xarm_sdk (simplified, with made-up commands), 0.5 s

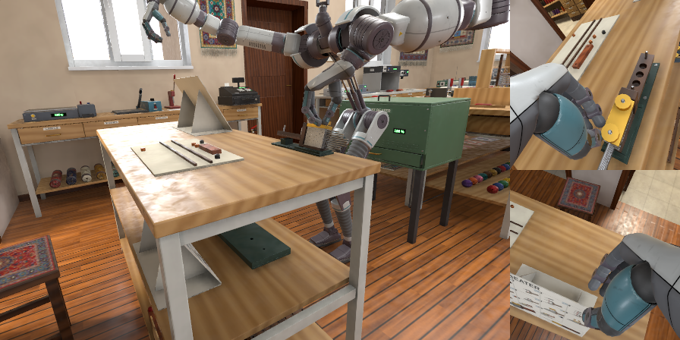R 853 -382 1299, -51 19 -84, 86 11 -50, 30, tips 21 33 153, 30 83 154, 6 83 154. L 572 576 925, -1 -3 -100, -80 60 -1, 0, tips 19 -48 151, 32 -67 153, 8 -69 152. Camera 1108 1272 1034, -39 -88 -29, -91 42 -4
right.set_servo_cartesian([853.3, -382.4, 1298.8, -148.9, -12.7, 89.5])
right.set_gripper_position(212)
right.move_thumb(21.4, 32.9, 153.0)
right.move_index(30.1, 82.7, 154.3)
right.move_middle(6.3, 83.2, 154.4)
left.set_servo_cartesian([572.4, 575.9, 925.0, -179.5, -1.8, -126.5])
left.set_gripper_position(0)
left.move_thumb(19.3, -48.4, 150.6)
left.move_index(32.3, -67.1, 152.5)
left.move_middle(8.1, -68.8, 151.7)

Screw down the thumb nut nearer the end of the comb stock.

right.set_servo_cartesian([853.3, -383.0, 1298.6, -148.9, -12.7, 89.5])
right.set_gripper_position(210)
right.move_thumb(21.4, 32.7, 153.0)
right.move_index(30.0, 82.7, 154.3)
right.move_middle(6.3, 83.3, 154.3)
left.set_servo_cartesian([571.1, 570.9, 925.4, -180.6, -1.9, -119.7])
left.set_gripper_position(183)
left.move_thumb(21.2, -34.3, 153.1)
left.move_index(33.8, -81.7, 154.5)
left.move_middle(9.1, -81.9, 154.3)
